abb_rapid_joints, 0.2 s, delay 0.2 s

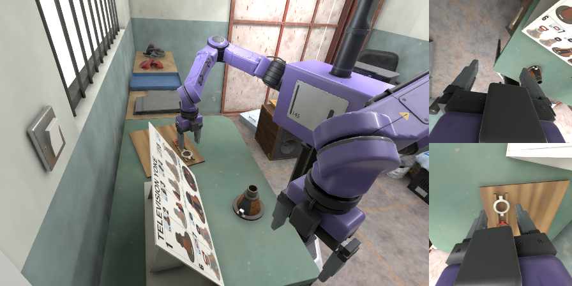R joints 119 64 51 114 -58 -87 -21, 457 -287 95, 0 1 -100, 100 3 0, 64. L joints 152 18 10 84 3 -85 32, 550 300 281, 0 0 -100, 0 -100 0, 94. Torso joints 724. Base. Camera 813 385 638, -48 -66 -58, -84 54 7
T_ROB_R: MoveAbsJ [118.9,63.8,50.8,114.2,-58.0,-86.8,-21.3], vmax, fine, tool0;
T_ROB_R: g_MoveTo 63.6;
T_ROB_L: MoveAbsJ [152.0,18.1,9.7,83.6,2.9,-84.6,32.0], vmax, fine, tool0;
T_ROB_L: g_MoveTo 94.0;
Set_torso [724.5];
Set_base [0.0,0.0,0.0];

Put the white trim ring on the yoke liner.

T_ROB_R: MoveAbsJ [118.3,65.9,49.0,113.2,-60.3,-85.7,-18.1], vmax, fine, tool0;
T_ROB_L: MoveAbsJ [152.1,18.1,9.7,83.6,2.9,-84.8,32.0], vmax, fine, tool0;
Set_torso [723.6];
